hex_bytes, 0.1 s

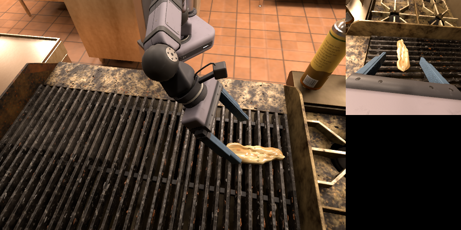R 140 492 270, 65 73 -21, -31 0 -95, 114. Camera 1473, -4 82 57, 100 5 0

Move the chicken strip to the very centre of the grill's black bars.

8108058CF80080080050B
